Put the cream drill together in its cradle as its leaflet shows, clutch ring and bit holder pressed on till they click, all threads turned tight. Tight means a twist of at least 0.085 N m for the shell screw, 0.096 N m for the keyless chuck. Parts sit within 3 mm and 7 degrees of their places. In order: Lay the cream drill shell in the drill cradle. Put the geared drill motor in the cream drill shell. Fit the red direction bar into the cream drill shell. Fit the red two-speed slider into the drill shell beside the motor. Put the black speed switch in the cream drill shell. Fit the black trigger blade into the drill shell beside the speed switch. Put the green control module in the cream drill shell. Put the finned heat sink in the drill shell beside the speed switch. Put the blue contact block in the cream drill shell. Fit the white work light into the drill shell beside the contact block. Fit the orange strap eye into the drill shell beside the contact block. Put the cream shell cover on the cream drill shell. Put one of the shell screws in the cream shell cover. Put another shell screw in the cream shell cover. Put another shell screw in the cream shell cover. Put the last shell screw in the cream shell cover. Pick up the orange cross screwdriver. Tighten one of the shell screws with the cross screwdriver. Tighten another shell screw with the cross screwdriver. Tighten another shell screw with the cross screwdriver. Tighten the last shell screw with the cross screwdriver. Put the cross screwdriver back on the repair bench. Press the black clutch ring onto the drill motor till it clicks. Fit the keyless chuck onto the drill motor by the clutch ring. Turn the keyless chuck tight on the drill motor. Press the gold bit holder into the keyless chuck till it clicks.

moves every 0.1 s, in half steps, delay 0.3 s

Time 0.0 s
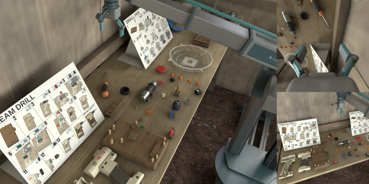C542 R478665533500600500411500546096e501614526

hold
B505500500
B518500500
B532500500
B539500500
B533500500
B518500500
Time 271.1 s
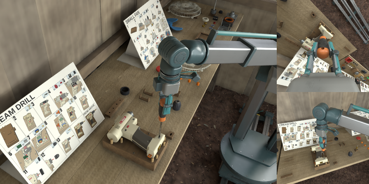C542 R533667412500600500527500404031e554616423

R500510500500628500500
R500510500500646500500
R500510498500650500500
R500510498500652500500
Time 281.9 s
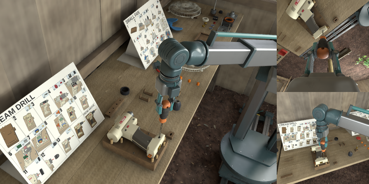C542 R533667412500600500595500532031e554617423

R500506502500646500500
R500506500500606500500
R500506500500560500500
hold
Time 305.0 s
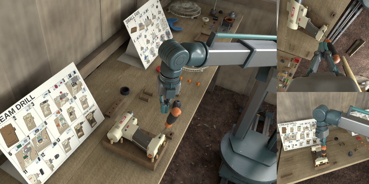C542 R533669412500600500600500509000e554618423

R500480500
R500454500
R500432500
R500426500
R502436500500494500540
R503458496502478502540
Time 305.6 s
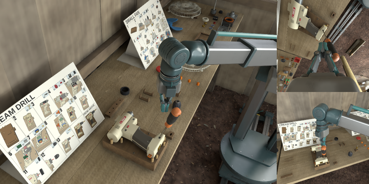C542 R533667412500600500600500509000e554616423

R507478493504460503540
R512492488507436505540
R517500485509420506540
R517500485511408506534
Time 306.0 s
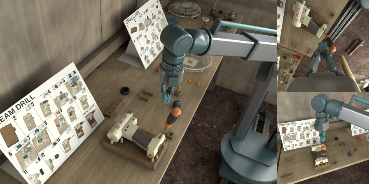C542 R533655412499600500599501512004e554606423

R519500485513404505500
R517500485516404503500
R517500483516404503500
R517500483516404501500
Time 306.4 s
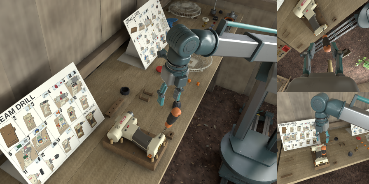C542 R535654410496600503587502549057e558605419

R517500485518402501500
R519500485518402499500
R519500483521402498500
R519500483521404496500
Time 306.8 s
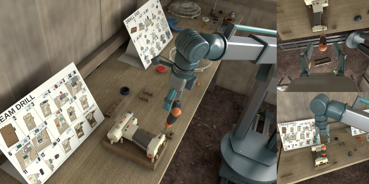C542 R538654407491599508550498587062e563606415

R517500483523406496500
R517500483523408494500
R517500485523414494500
R512500490517434495500
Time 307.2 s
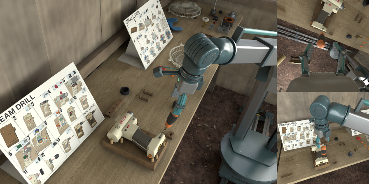C542 R541654405486598513498487599062e569606411

R509500494513456496500
R505500497506476499500
hold
hold
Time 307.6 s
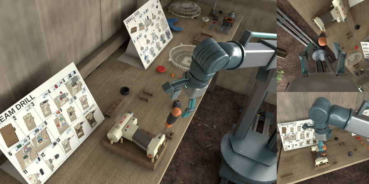C542 R543654402482597517456477587062e573607406

hold
hold
hold
hold
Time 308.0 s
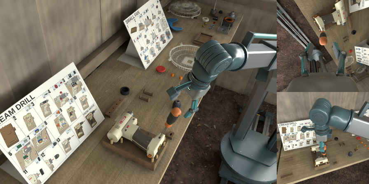C542 R544654402480596518444474579062e574607406

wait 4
R499510506498500500500
R496524509
R492544513
R488560512
R488568512
R486568512
R490556510
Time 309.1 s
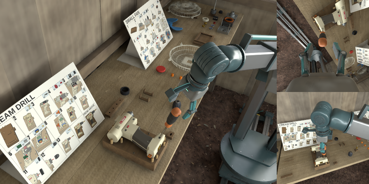C542 R543658403480597517444475579062e574610407

R493540507
hold
hold
hold
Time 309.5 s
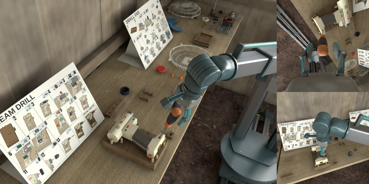C542 R541669405480597517444475579062e572619409

R498502500500500500460
R500500500500500500460
R500500500500500500460
R500500500
R500500500500500500460
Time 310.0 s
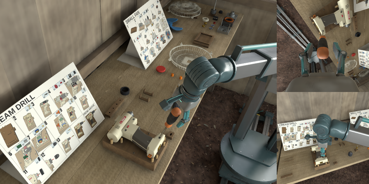C542 R541670405480597517444475579062e572622410

R500500500500500500460
R500500500500500500470
hold
hold
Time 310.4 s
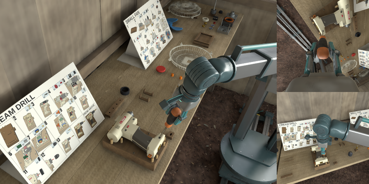C542 R541671405480597517444475579030e572622409

hold
hold
hold
R498500502498500498500
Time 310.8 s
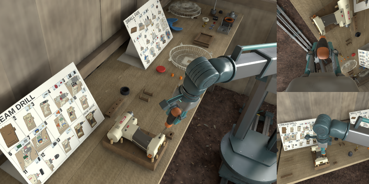C542 R541671405480597517444475579029e572622409

R495500503496500497500
R490498508493502493500
R486498512490504490500
R481498517488506486500
R478498518487506485500
R476498520485506483500
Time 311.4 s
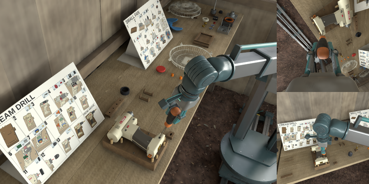C542 R540670406482597515444477579029e571621411

R476498520485506483500
R476498518485504483500
R479498516487504485500
R486500512490504490500
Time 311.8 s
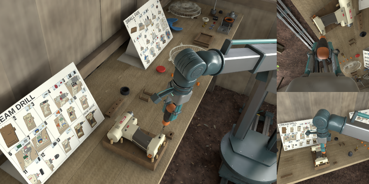C542 R537670409490599509445487582029e563619416

R490500508493502493500
hold
hold
hold
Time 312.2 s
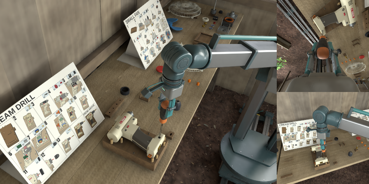C542 R533669412499600502446498584029e556619422

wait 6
R500502502
R500502502498508500500
R502502502498544500500
R502502502500578500500
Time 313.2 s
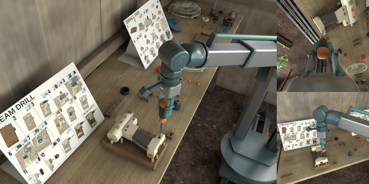C542 R533669412500600501446499584029e554619423

R500502500500576500500
R500504500
R498504500500526500500
hold
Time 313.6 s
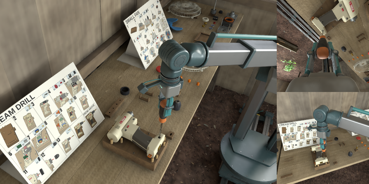C542 R533669412500600500467500594029e554619424

hold
hold
R500504502500490500500
R500502502500476500500
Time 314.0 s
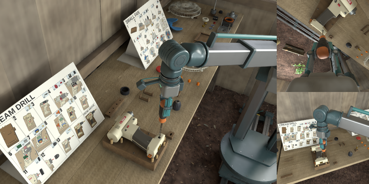C542 R533669412500600500479500598030e554619423

R500502502500474500500
hold
hold
hold
hold
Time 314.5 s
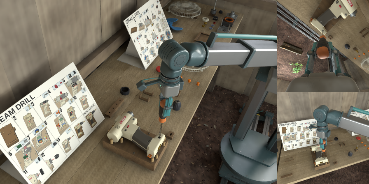C542 R533669412500600500471500596030e554619424

R500502500500498500500
R500500500
R500494500
R498490500500498500500
R500484500500496500500
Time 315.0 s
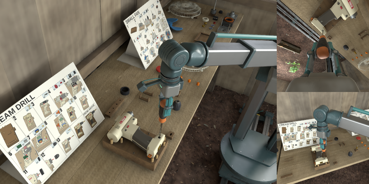C542 R533669413500600500468500595030e554618424

R500482500
R500486500
R500490500
hold
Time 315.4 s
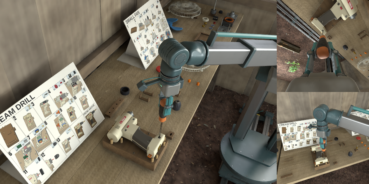C542 R533668412500600500466500594030e554617424

hold
R500498500
hold
hold
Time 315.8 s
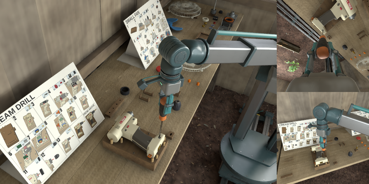C542 R533666412500600500466500594030e554616424

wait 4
R500496500
R500492500
R497486506502498500500
R491484517504494501500
R471496543510484500500
R453514575516472499500
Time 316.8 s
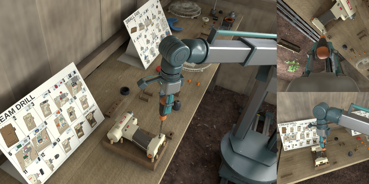C542 R533666412500600500466500594030e554615424

R434532603525462499500
R422542620529454497500
R417546629531452498500
R416548633531450496500
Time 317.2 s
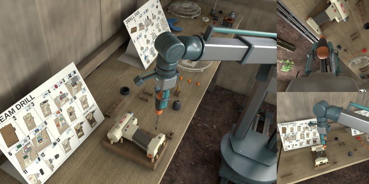C542 R528665420500600505457495590030e551615426

R416550635532450492500
R416548635532450490500
R416550635533452488500
R414548634533452486500
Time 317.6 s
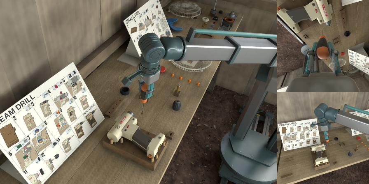C542 R515673440498598521435483574030e540622436

R414550632532452484500
R414548632532452482500
R416548633532454480500
R416548635534456480500
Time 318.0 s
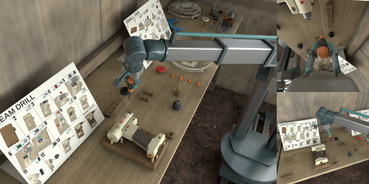C542 R503680459497593536418477553030e528631446

R416548635535456478500
R414548632533458476500
R414548630533460474500
R420546623531462473500
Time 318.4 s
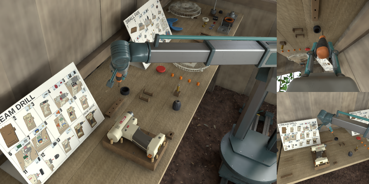C542 R488689483496585553405481523030e516641458

R434540603527470477500
R451534574520478481500
R471530543512486490500
R486532520
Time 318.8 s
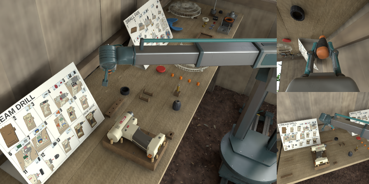C542 R475696504494575566400494499030e504653469

R497526506
R500518500500500500510
R500510500
hold
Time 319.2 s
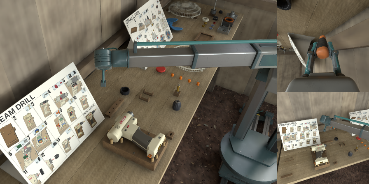C542 R470702512494571570400500491030e498661475

hold
hold
R500500498500500500490
hold
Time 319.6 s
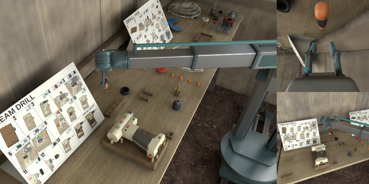C542 R470703512494571570400500491040e498663475

hold
R500500500
hold
hold
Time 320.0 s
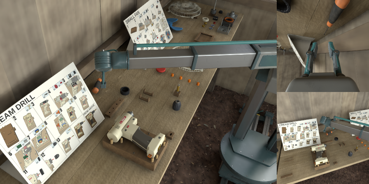C542 R470703511494571570400500491030e498663475

R500504498
R501508492
R501520482
R503532472
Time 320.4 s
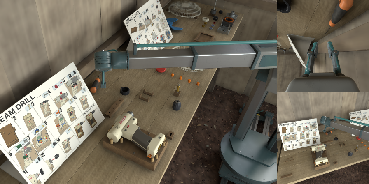C542 R470703511494571570400500491030e498663475

R502544466
R503550464
R502554466
R504556470
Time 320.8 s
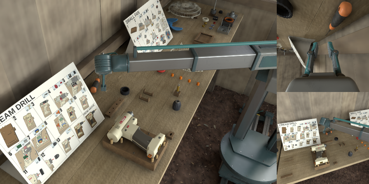C542 R470707509494571570400500491030e498665473

R503560472
R502562476
R502560480
R501558486
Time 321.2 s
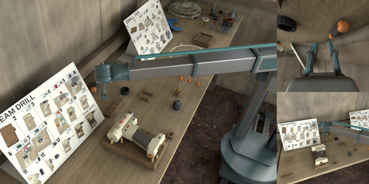C542 R470714504494571570400500491030e499673468

R501546492
R501530496
hold
R500506498
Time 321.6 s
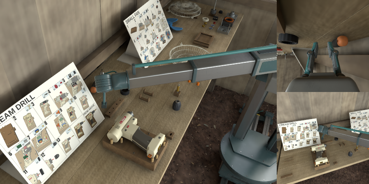C542 R471725500494571570400500491030e499682465

hold
hold
hold
R500500500500500500520
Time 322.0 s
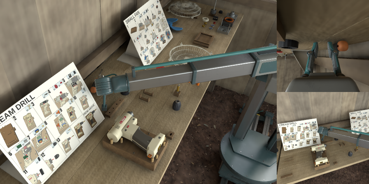C542 R471728500494571570400500491030e499685464

hold
hold
hold
hold
hold
